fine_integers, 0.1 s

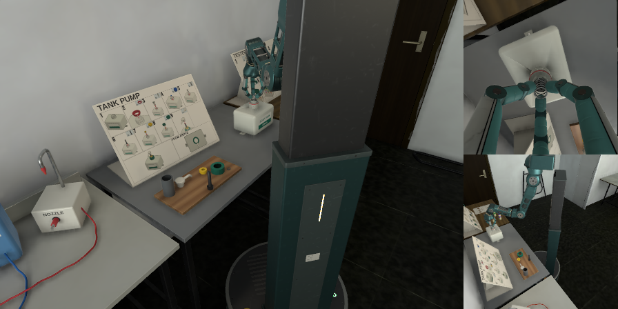R 534 9 167, 0 -2 -100, -98 18 0, 17, tips 0 -18 152, 15 9 152, -14 8 152. Base. Camera -737 350 692, 83 -15 -54, -20 -98 -3
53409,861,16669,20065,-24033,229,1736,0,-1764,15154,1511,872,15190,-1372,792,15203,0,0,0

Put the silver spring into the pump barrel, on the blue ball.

53414,861,15761,20078,-24041,240,250,0,-1364,14953,1011,372,14890,-1072,592,15003,-12,-1,-6
